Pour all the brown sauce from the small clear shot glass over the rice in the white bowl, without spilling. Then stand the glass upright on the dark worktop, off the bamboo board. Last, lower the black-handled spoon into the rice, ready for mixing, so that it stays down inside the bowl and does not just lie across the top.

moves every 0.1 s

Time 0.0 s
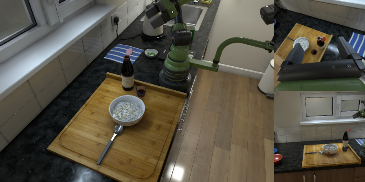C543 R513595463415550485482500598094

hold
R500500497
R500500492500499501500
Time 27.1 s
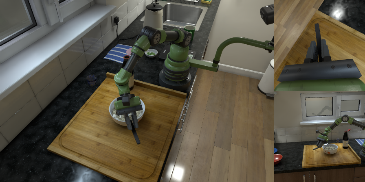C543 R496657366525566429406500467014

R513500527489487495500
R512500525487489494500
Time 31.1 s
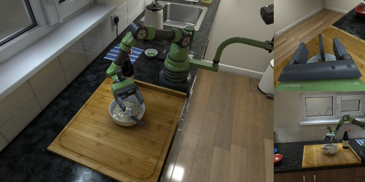C543 R496648387547525415413500451070

R496473507
R498486504
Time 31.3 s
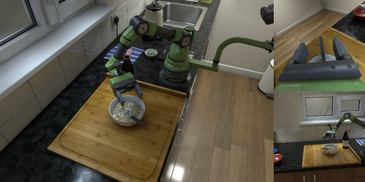C543 R495642389547526415413500451070

R499494502
hold
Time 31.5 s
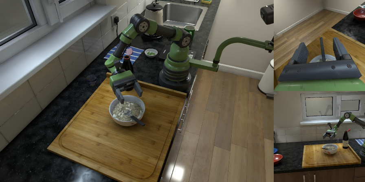C543 R495641389547526416413500451070

hold
hold
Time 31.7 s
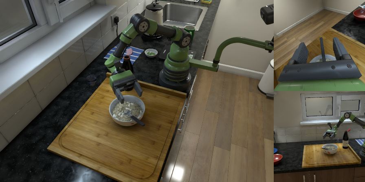C543 R495641389547525416413500451070

hold
hold
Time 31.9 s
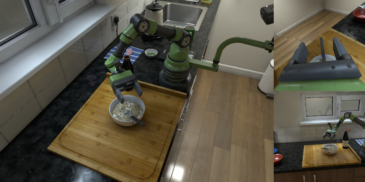C543 R495641389547525415413500451070

hold
hold
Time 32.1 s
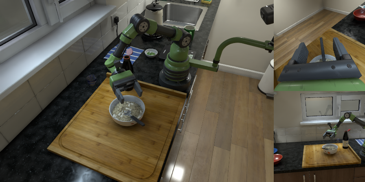C543 R495641389547525415413500451070

hold
hold
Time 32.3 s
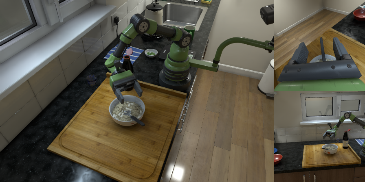C543 R495641389547525415413500451070

hold
hold
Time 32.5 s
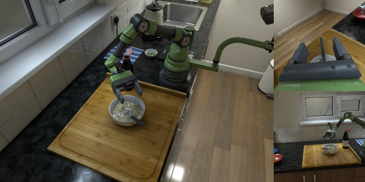C543 R495641389547525415413500451070

hold
hold
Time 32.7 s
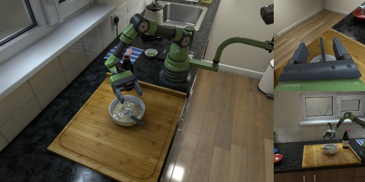C543 R495641389547525415413500451070

hold
hold
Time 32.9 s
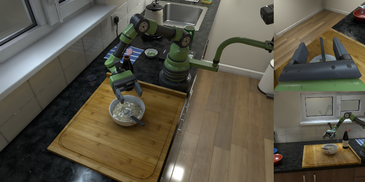C543 R495641389547525415413500451070

hold
hold
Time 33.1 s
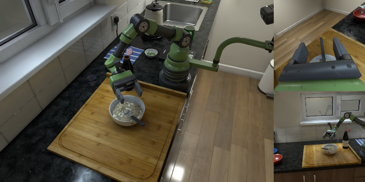C543 R495641389547525415413500451070

hold
hold
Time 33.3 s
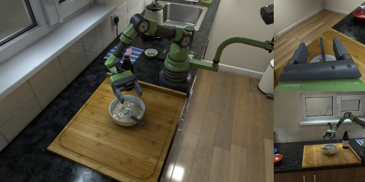C543 R495641389547525415413500451070

hold
hold
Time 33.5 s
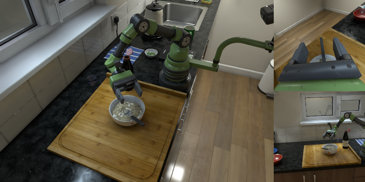C543 R495641389547525415413500451070

hold
hold
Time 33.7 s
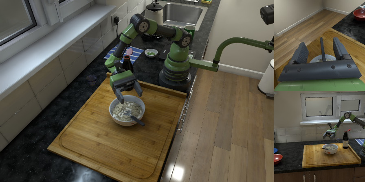C543 R495641389547525415413500451070

done
